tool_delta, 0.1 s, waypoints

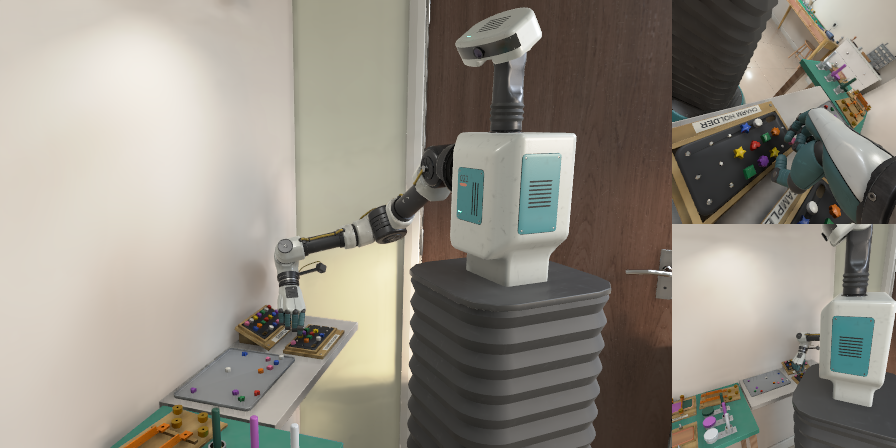R -111 590 1381, 0 100 -4, 21 -4 -98, 11, tips 17 28 107, 17 66 108, 6 43 74, -10 41 66, -22 39 59. Base. Camera 1445, 0 19 98, 100 0 0

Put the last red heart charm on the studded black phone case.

R480547492500500499500t499500500i500500500m500500500r500500500l501501499 B500500500
